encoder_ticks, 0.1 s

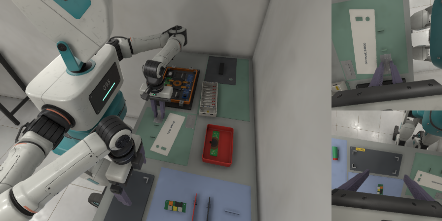R joints 134 62 -111 124 -64 94 -123, 342 -261 907, 0 0 -100, -3 100 0, 128. L joints 92 32 -82 128 -83 95 8, 306 87 815, 0 0 -100, -100 -2 0, 23. Torso joints 204. Base. Camera 545 -468 1519, -23 62 -75, 96 28 -6
3567,2755,780,3454,1318,3121,647,128,3097,2408,1110,3509,1102,3133,2144,23,204,0,0,2048

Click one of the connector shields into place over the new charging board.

3567,2755,780,3454,1318,3121,647,128,3096,2409,1109,3509,1101,3132,2144,0,204,0,0,2048
